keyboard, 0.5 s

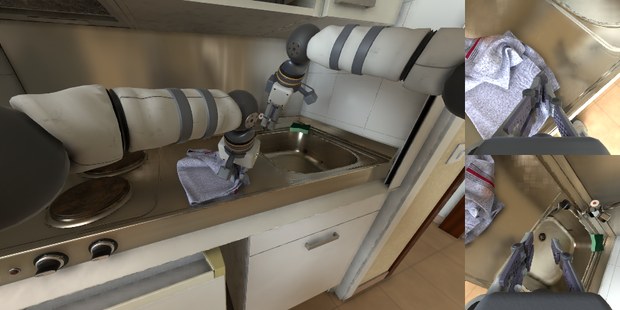R 127 141 539, -9 83 56, 49 -45 75, 33. L 19 267 399, 3 89 46, 91 17 -39, 6. Camera 1196, 0 45 89, 100 0 0

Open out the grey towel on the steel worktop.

L> r3 x5
